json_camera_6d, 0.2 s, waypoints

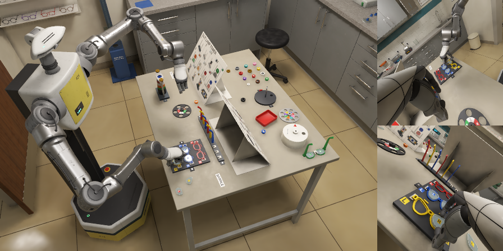R -66 198 1555, 8 67 74, 90 -37 24, 16, tips 16 29 122, 18 73 123, 7 49 69, -11 46 62. L -48 -201 1650, 7 67 74, -19 -72 67, 9, tips 17 -33 122, 18 -69 123, 7 -47 80, -11 -44 71. Base. Camera 1298, -7 -67 -74
{"right": {"position": [-0.066, 0.198, 1.555], "rotation": [-0.434, -0.646, 0.628, 0.897, -0.373, 0.236], "gripper": 0.016, "thumb": [0.016, 0.029, 0.122], "index": [0.018, 0.073, 0.123], "middle": [0.007, 0.049, 0.069], "ring": [-0.011, 0.046, 0.062]}, "left": {"position": [-0.048, -0.201, 1.650], "rotation": [-0.980, 0.181, -0.078, -0.186, -0.719, 0.670], "gripper": 0.009, "thumb": [0.017, -0.033, 0.122], "index": [0.018, -0.069, 0.123], "middle": [0.007, -0.047, 0.080], "ring": [-0.011, -0.044, 0.071]}, "base": [0.000, 0.000, 0.000]}

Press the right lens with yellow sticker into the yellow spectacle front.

{"right": {"position": [-0.066, 0.199, 1.556], "rotation": [-0.433, -0.646, 0.629, 0.898, -0.371, 0.238], "gripper": 0.018, "thumb": [0.016, 0.027, 0.122], "index": [0.018, 0.075, 0.123], "middle": [0.007, 0.049, 0.069], "ring": [-0.011, 0.046, 0.062]}, "left": {"position": [-0.048, -0.201, 1.650], "rotation": [-0.980, 0.181, -0.078, -0.186, -0.719, 0.670], "gripper": 0.010, "thumb": [0.017, -0.033, 0.122], "index": [0.018, -0.069, 0.123], "middle": [0.007, -0.047, 0.080], "ring": [-0.011, -0.044, 0.071]}, "base": [0.000, 0.000, -0.001]}
